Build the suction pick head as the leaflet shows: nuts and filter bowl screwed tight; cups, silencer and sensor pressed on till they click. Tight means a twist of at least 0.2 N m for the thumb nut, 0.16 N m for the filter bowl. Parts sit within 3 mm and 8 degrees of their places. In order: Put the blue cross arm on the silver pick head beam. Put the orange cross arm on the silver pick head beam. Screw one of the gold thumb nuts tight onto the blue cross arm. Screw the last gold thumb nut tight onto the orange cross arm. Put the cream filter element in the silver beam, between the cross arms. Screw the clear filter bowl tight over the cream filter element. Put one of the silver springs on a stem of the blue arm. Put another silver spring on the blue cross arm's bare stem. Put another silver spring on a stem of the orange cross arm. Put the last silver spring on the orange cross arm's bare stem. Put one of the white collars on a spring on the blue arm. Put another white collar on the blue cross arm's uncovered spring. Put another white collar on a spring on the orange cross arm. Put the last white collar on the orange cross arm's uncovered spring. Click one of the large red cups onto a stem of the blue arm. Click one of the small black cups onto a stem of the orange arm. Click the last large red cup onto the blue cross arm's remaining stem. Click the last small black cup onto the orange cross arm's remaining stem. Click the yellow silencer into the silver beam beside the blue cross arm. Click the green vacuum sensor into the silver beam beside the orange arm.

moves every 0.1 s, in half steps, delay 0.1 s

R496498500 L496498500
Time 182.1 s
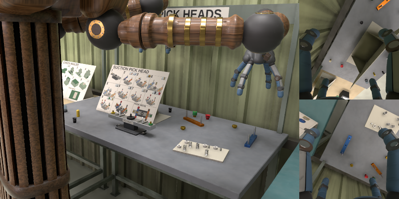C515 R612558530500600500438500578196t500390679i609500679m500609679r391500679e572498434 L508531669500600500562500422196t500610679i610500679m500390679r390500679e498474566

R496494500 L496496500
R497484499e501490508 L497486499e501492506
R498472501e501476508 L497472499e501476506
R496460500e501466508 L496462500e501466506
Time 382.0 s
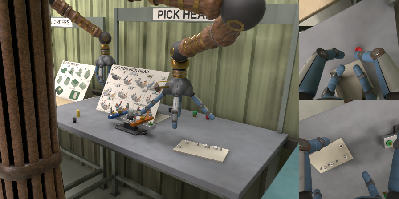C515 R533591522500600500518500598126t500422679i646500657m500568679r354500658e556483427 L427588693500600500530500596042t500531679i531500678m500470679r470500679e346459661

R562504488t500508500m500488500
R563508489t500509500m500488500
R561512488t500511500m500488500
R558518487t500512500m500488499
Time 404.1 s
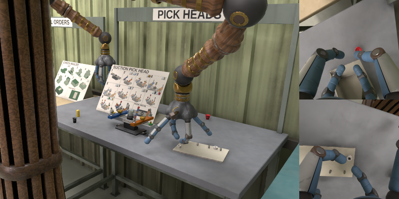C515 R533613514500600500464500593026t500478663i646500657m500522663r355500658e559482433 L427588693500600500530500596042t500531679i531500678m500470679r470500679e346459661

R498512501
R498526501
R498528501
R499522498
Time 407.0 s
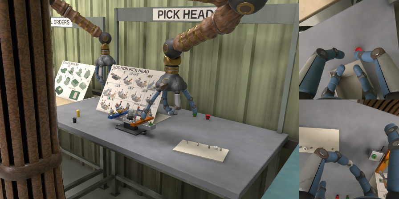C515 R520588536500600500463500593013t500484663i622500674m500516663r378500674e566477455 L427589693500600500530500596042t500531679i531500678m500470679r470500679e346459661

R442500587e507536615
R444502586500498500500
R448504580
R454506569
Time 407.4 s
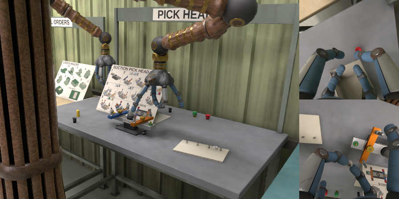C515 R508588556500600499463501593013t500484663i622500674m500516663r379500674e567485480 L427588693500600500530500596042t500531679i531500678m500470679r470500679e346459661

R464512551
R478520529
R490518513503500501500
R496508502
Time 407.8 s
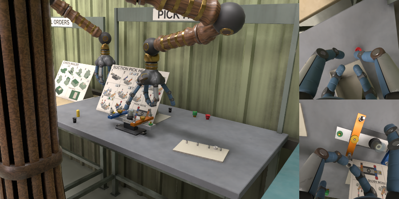C515 R501592566500600499463501593013t500484663i622500674m500516663r379500674e564490490 L427589693500600500530500596042t500531679i531500678m500470679r470500679e346459661

R501502497
hold
hold
hold
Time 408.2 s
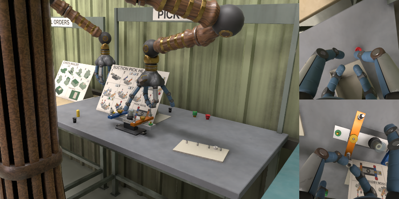C515 R501592567500600500463500593013t500484663i622500674m500516663r379500674e564490489 L427589693500600500530500596042t500531679i531500678m500470679r470500679e346459661

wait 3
R501502493
R503506492
R502510495
R500512496e499502507
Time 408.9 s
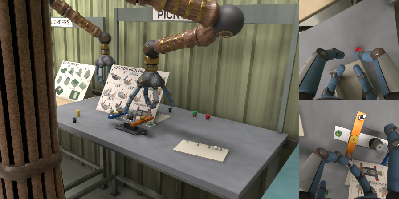C515 R502593566500600500463500593013t500484663i622500674m500516663r379500674e564491489 L427589693500600500530500596042t500531679i531500678m500470679r470500679e346459661

R500518496
R501522497
R499518498
R499512498
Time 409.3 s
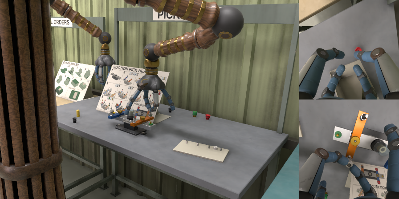C515 R502598566500600500463500593013t500484663i622500674m500516663r379500674e564493489 L427589693500600500530500596042t500531679i531500678m500470679r470500679e346459661

hold
hold
hold
Rt500502499m500498499
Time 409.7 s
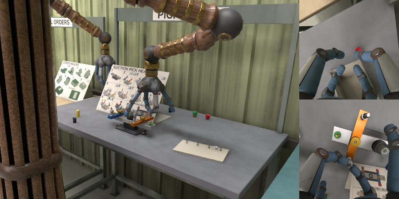C515 R502599566500600500463500593013t500484663i622500674m500516663r379500674e564493489 L427588693500600500530500596042t500531679i531500678m500470679r470500679e346459661

Rt500500499m500499500
Rt500499500m500501500
R500494496t500498500m500502500
R500480496t500498500m500503499
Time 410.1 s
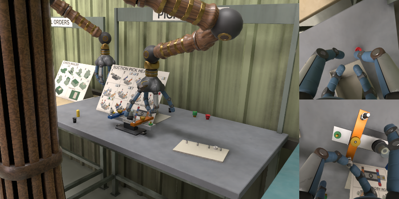C515 R502599566500600500463500593015t500483663i622500674m500517664r379500674e564493489 L427589693500600500530500596042t500531679i531500678m500470679r470500679e346459661

R504468494t500497499m500503499
R522466481500504500500t500495500i510500494m500505499r490500494
R545472464500508500500i516500490m500504500r484500490
R565484449500512500500i516500489r484500490e513466426
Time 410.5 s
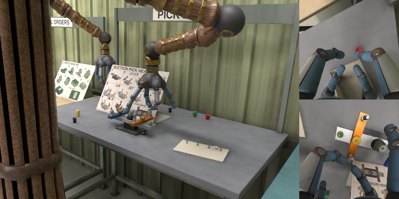C515 R506592563500600500465500594023t500479663i626500672m500521663r375500672e566488482 L427589693500600500530500596042t500531679i531500678m500470679r470500679e346459661

R576492440500514500500i514500490r486500490e510464415
R581494436500514500500i510500492r490500492
R581496436500514500500i507500494r492500494
R580498438500514500500i504500497
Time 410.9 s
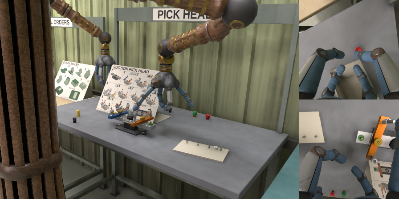C515 R522590550500600500475500597026t500477663i643500660m500523663r358500661e567481461 L427588693500600500530500596042t500531679i531500678m500470679r470500679e346459661

R580500438500514500500e492470423
R580500438500514500500i501500499
R580500438500514500500
R580504438499514498500
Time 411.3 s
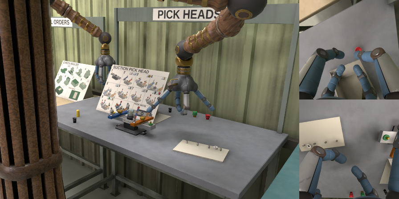C515 R541591537499600501485499599026t500477663i645500659m500523663r354500658e563475442 L427588693500600500530500596042t500531679i531500678m500470679r470500679e346459661

R579508436499514498500e484482448
R580516438500514500500i503500497e484486455
R576524440500514500500i503500497
R569538448499514498500i503500497
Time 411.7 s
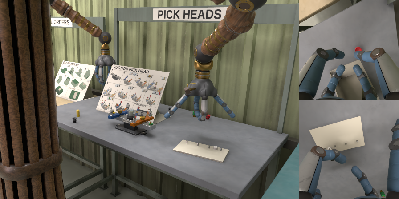C515 R559594523499600500496500600026t500477663i641500662m500523663r354500658e559472430 L427588693500600500530500596042t500531679i531500678m500470679r470500679e346459661

R560552453499512498500i503500497
R542562466499508498500i506500494
R523562479499504498500
R509552491e500534515
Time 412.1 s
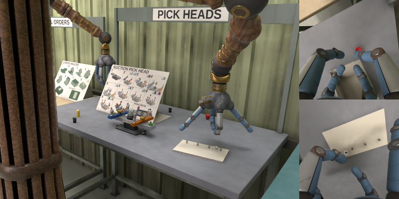C515 R571606514499600500504500600026t500477663i639500664m500523663r354500658e557480427 L427588693500600500530500596042t500531679i531500678m500470679r470500679e346459661

R501538497e502524514
R497520499e502514510
R497504499
hold
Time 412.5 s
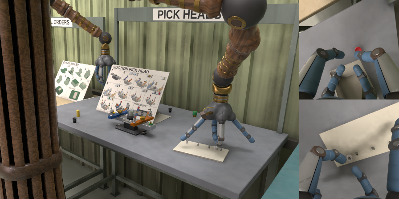C515 R572614513500600500504500600026t500477663i640500663m500523663r354500658e557483428 L427588693500600500530500596042t500531679i531500678m500470679r470500679e346459661

hold
hold
hold
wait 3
R496510500
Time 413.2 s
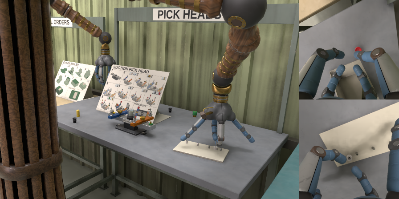C515 R572613513500600500504500600026t500477663i640500663m500523663r354500658e557483428 L427588693500600500530500596042t500531679i531500678m500470679r470500679e346459661

R496524500
R497526499
R498522501
R498516501
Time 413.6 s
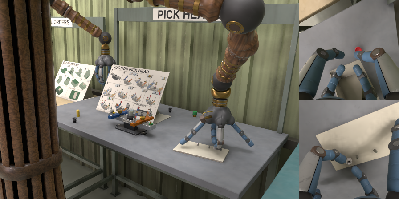C515 R571619513500600500504500600026t500477663i640500663m500523663r354500658e556487430 L427588693500600500530500596042t500531679i531500678m500470679r470500679e346459661

R497510499
R497504499
hold
hold
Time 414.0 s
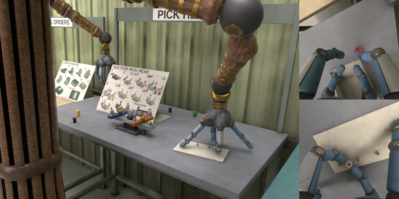C515 R571621513500600500504500600026t500477663i640500663m500523663r354500658e556488430 L427588693500600500530500596042t500531679i531500678m500470679r470500679e346459661

Rt500503500m500497500
Rt500505500m500495500
Rt500505500
Rt500505500m500495500
Rt500505500m500495500
Rt500505500m500495500
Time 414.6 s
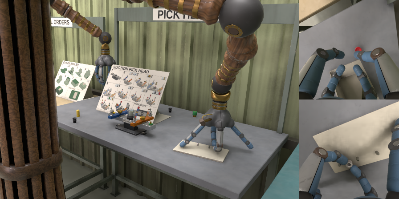C515 R571621513500600500504500600016t500483663i640500663m500518663r354500658e556488430 L427588693500600500530500596042t500531679i531500678m500470679r470500679e346459661

Rt500501498i505500495m500497497r501500501
R497500499t500502497i502500499m501495495r505500504
R497498499i498500502r507500506
R497480499t500505498i495500503m501494497r508500506
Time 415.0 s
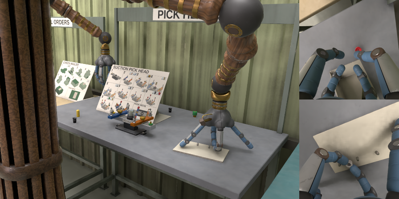C515 R571621513500600500504500600013t500484663i640500663m500516662r357500660e556488430 L427588693500600500530500596042t500531679i531500678m500470679r470500679e346459661

R497460499t500505498i494500505r508500506
R494442501i494500505r508500506e506462495
R487428501t500504497i492500505r508500505e508450492
R473420508i496500503r508500505e506452495
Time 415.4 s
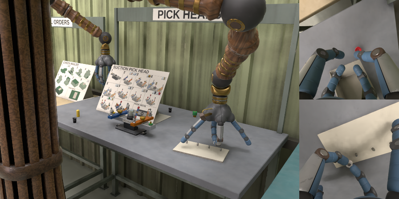C515 R571611514500600500504500600012t500485663i635500667m500516663r366500667e557480427 L427588693500600500530500596042t500531679i531500678m500470679r470500679e346459661

R456418515r507500504e506452495
R438426519i505500497r507500504
R425440524r507500504
R414456527501498502500
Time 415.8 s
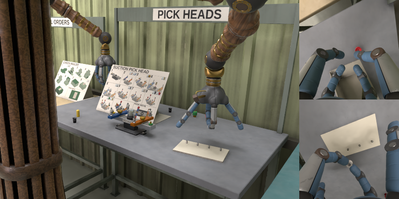C515 R560594517501600500504500600012t500485663i631500670m500516663r375500672e558472426 L427588693500600500530500596042t500531679i531500678m500470679r470500679e346459661

R406470531e513502529
R405480532
R403488532
R403494532498498501500
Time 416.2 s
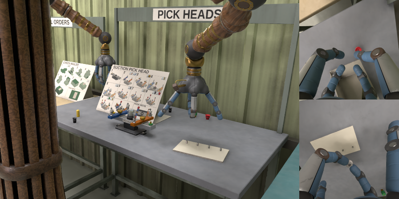C515 R540588524501600500503500600012t500485663i631500670m500516663r379500675e560474432 L427588693500600500530500596042t500531679i531500678m500470679r470500679e346459661

R402498531
R402498531501498502500
R403498532501498502500e511546569
R405500532e511546578
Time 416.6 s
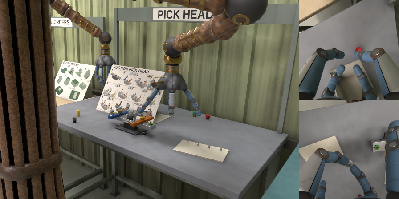C515 R518587532500600500502500600012t500485663i631500670m500516663r379500675e563484446 L427588693500600500530500596042t500531679i531500678m500470679r470500679e346459661

R404502530500498500500
R404504530
R406504529501498502500
R417506526
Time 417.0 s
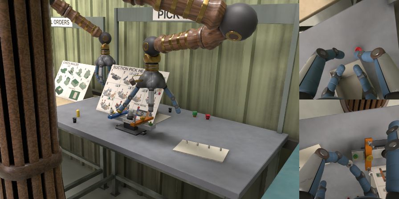C515 R497588539500600500501500600012t500485663i631500670m500516663r379500675e563497464 L427589693500600500530500596042t500531679i531500678m500470679r470500679e346459661

R431508522500498500500
R453516512500498500500
R475520507
R489514500
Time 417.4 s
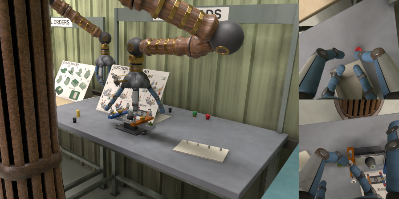C515 R484591544500600500500500600012t500485663i631500670m500516663r379500675e560506475 L427589693500600500530500596042t500531679i531500678m500470679r470500679e346459661

hold
hold
hold
hold
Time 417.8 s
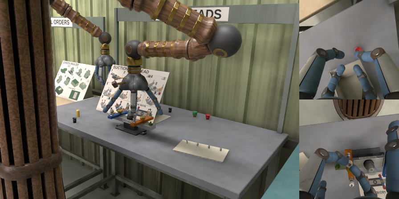C515 R483592544500600500500500600012t500485663i631500670m500516663r379500675e560507475 L427589693500600500530500596042t500531679i531500678m500470679r470500679e346459661

hold
R501500497
R503500497
hold
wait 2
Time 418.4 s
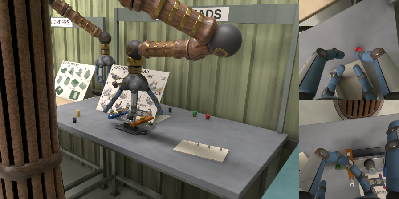C515 R483592544500600500500500600012t500485663i631500670m500516663r379500675e560506474 L427589693500600500530500596042t500531679i531500678m500470679r470500679e346459661

R498502496
R499506494
R500508496
R498512496
R498518496
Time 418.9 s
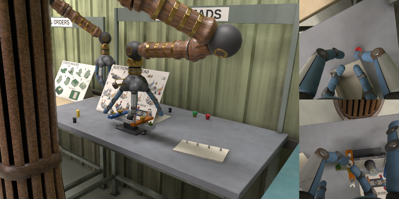C515 R484594543500600500500500600012t500485663i631500670m500516663r379500675e559507474 L427588693500600500530500596042t500531679i531500678m500470679r470500679e346459661

R499522498
R499518498
R501512497
R501506497
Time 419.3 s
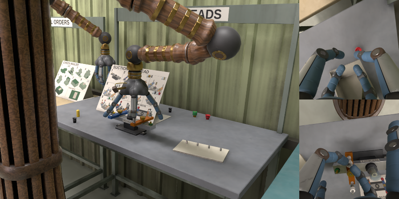C515 R483598543500600500500500600012t500485663i631500670m500516663r379500675e558509473 L427589693500600500530500596042t500531679i531500678m500470679r470500679e346459661

hold
hold
R498498496t500502499i501500499m500497498e503494507
Rt500500501i501500500m500499500
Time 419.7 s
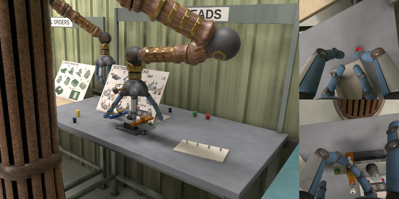C515 R484599543500600500500500600012t500485663i631500670m500517663r379500675e559508474 L427589693500600500530500596042t500531679i531500678m500470679r470500679e346459661

R499498498t500499500m500501500
R499496498t500498500i501500499m500502500
R499484498t500498499m500502499
R499470498t500497499i498500501m500503499
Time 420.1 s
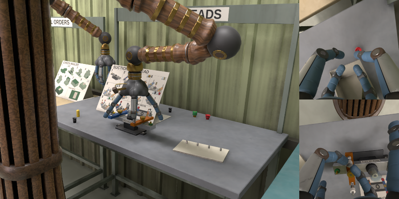C515 R483598543500600500500500600016t500483664i630500670m500518664r379500675e559508474 L427589693500600500530500596042t500531679i531500678m500470679r470500679e346459661

R504454500t500494499i507500495m500505499r490500494
R511444504t500495500i511500492m500504500r484500490
R528450518i513500490r482500488
R547464532i510500492r485500489
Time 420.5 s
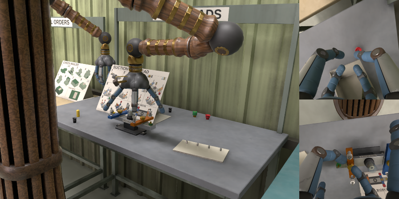C515 R485587544500600500500500600026t500478663i637500665m500523663r368500668e561502474 L427588693500600500530500596042t500531679i531500678m500470679r470500679e346459661

R554482537r490500492
R550498533i504500497r493500495
R537508523
R524512514r498500498
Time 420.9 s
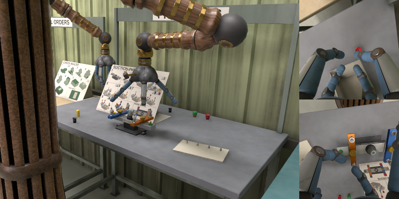C515 R496584552500600500500500600026t500477663i645500659m500523663r355500659e563498474 L427589693500600500530500596042t500531679i531500678m500470679r470500679e346459661

R511508506i502500498
hold
hold
hold
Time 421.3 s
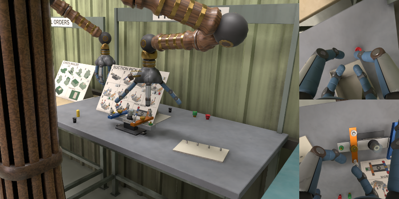C515 R499586554500600500500500600026t500477663i644500659m500523663r355500658e563498474 L427588693500600500530500596042t500531679i531500678m500470679r470500679e346459661

R499500498t500496503i501500499m500503503r501500502
Rt500478513i492500506m500521513r510500508
Rt500453519i479500514m500547519r523500516
Rt500434516i476500515m500569515r531500519
